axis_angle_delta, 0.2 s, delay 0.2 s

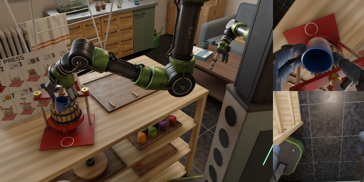R 594 -224 65, 5 2 -100, 52 -85 1, 126, tips 0 -75 146, 12 74 147, -12 74 147. L 123 653 221, 6 19 -98, 41 89 20, 40, tips 0 29 145, 12 -29 147, -12 -29 147. Base. Camera -570 470 718, 82 -12 -56, -15 -99 0

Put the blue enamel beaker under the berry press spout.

right position: 0.0 0.0 0.0
left position: -3.8 1.9 -12.0; rotation: -0.88 -0.10 0.46 13.3; gripper: 2.5; thumb: 0.0 -1.0 -0.2; index: 0.0 0.8 -0.2; middle: 0.0 1.0 -0.2
base: 0.0 0.0 0.0
